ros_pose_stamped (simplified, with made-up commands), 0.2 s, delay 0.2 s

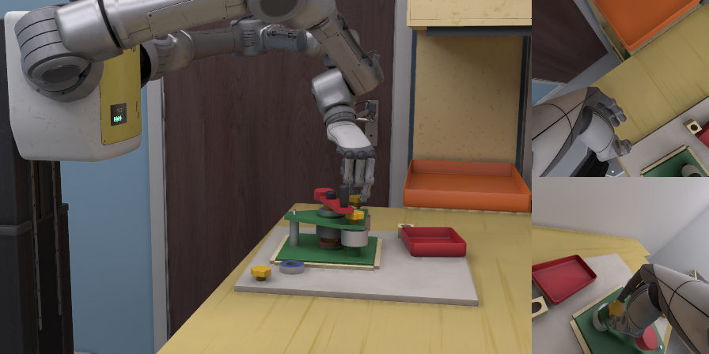R 596 38 117, 1 -2 -100, 44 -90 2, 16, tips 15 27 134, 17 69 135, 7 49 68, -11 47 60. L 544 290 189, 0 -71 -70, 0 -70 71, 34, tips 15 -26 134, 26 -76 136, 7 -75 135, -11 -43 72. Base. Camera 675 -1395 411, -18 97 -18, 98 18 0
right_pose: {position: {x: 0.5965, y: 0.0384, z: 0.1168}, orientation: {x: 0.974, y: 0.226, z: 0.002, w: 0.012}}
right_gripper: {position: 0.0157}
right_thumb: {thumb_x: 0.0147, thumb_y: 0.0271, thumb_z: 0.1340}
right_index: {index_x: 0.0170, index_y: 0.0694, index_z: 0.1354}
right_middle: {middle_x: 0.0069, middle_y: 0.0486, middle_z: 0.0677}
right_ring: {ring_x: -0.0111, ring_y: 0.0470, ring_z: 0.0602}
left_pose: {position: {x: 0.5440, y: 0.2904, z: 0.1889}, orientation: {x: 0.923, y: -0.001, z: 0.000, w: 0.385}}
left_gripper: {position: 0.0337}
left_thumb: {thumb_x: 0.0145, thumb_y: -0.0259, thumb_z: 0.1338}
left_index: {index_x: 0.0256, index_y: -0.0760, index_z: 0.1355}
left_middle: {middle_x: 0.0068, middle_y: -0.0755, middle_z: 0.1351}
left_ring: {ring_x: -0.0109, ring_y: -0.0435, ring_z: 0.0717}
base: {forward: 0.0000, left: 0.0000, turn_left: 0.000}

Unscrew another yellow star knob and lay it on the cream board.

right_pose: {position: {x: 0.5963, y: 0.0385, z: 0.1193}, orientation: {x: 0.975, y: 0.223, z: 0.002, w: 0.012}}
right_gripper: {position: 0.0009}
right_thumb: {thumb_x: 0.0155, thumb_y: 0.0391, thumb_z: 0.1314}
right_index: {index_x: 0.0184, index_y: 0.0582, index_z: 0.1322}
right_ring: {ring_x: -0.0110, ring_y: 0.0465, ring_z: 0.0603}
left_pose: {position: {x: 0.5440, y: 0.2905, z: 0.1888}, orientation: {x: 0.923, y: -0.001, z: 0.000, w: 0.384}}
left_gripper: {position: 0.0340}
left_thumb: {thumb_x: 0.0149, thumb_y: -0.0260, thumb_z: 0.1336}
left_index: {index_x: 0.0256, index_y: -0.0755, index_z: 0.1362}
left_middle: {middle_x: 0.0066, middle_y: -0.0758, middle_z: 0.1349}
left_ring: {ring_x: -0.0116, ring_y: -0.0435, ring_z: 0.0713}
base: {forward: 0.0002, left: 0.0001, turn_left: 0.000}
